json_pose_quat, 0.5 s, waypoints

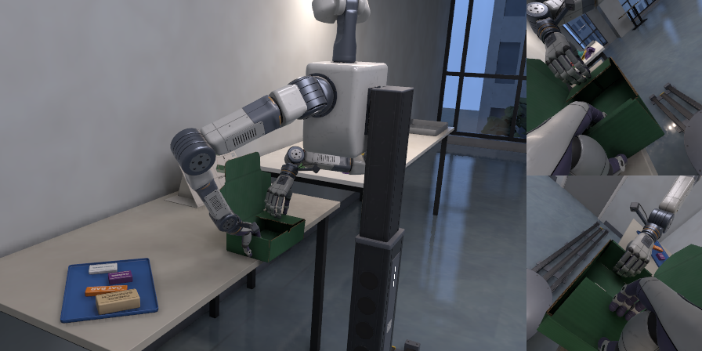R 292 -99 876, 2 4 -100, -1 100 3, 39, tips 15 20 124, 21 74 125, 4 75 125, -12 74 122, -27 77 109. L 287 117 803, -1 -24 -97, 3 97 -24, 21, tips 15 -31 123, 20 -67 125, 4 -67 125, -12 -68 121, -28 -67 110. Base. Camera -541 1512 1509, 48 -84 -26, -86 -50 3
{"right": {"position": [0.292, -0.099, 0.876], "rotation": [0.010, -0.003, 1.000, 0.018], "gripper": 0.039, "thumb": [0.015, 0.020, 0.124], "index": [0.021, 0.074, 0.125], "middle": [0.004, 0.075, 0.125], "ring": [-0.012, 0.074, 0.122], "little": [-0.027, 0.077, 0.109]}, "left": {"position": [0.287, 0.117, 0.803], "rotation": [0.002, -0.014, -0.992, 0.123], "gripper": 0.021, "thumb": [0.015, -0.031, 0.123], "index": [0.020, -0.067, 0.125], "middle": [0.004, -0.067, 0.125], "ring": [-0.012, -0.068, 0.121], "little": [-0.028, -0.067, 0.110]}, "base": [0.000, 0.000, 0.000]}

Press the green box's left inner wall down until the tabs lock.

{"right": {"position": [0.290, -0.099, 0.864], "rotation": [0.004, -0.001, 1.000, 0.029], "gripper": 0.042, "thumb": [0.019, 0.018, 0.124], "middle": [0.004, 0.074, 0.126], "ring": [-0.012, 0.075, 0.122], "little": [-0.028, 0.076, 0.109]}, "left": {"position": [0.289, 0.118, 0.809], "rotation": [0.000, -0.008, -0.996, 0.089], "gripper": 0.004, "thumb": [0.019, -0.064, 0.107], "index": [0.020, -0.045, 0.118], "middle": [0.004, -0.058, 0.122], "ring": [-0.012, -0.065, 0.120], "little": [-0.028, -0.064, 0.109]}}
